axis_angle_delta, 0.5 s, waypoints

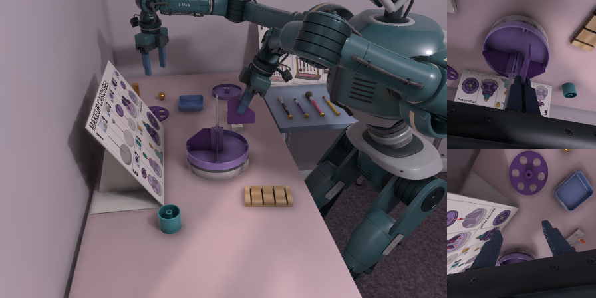R 499 -492 976, -1 -2 -100, -79 -61 2, 66. L 331 -174 943, 40 -13 -91, 29 96 0, 2. Base. Camera 731 677 1441, -31 -77 -56, -93 38 0

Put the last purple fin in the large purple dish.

right position: 0.0 0.0 0.0
left position: 0.9 -1.2 -0.2; rotation: 0.04 0.02 -1.00 4.2; gripper: 0.0
base: 0.0 0.0 0.0
